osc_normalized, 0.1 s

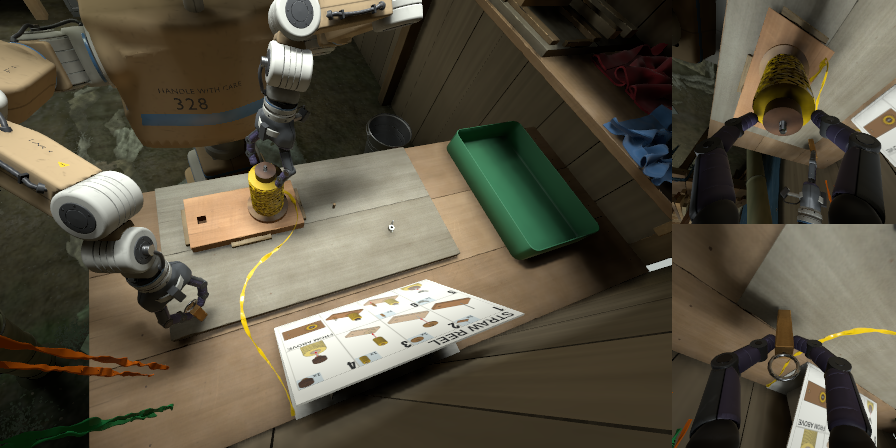R 539 -192 893, 20 13 -97, -53 85 0, 13, tips 0 -15 146, 0 15 146. L 338 37 1005, 8 -23 -97, 91 41 -2, 62, tips 0 40 145, 0 -39 146. Base. Camera 743 -82 1558, -36 33 -87, 42 89 16

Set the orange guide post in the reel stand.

[0.000, 0.000, 0.000, 0.000, 0.000, 0.000, 0.99, 0.000, 0.000, 0.000, 0.000, 0.000, 0.000, 0.000, 0.000, 0.000, 0.000, 0.000, 0.000, -0.03, 0.000, -0.025, 0.000, 0.000, 0.006, 0.009, 0.000, 0.000, 0.000]
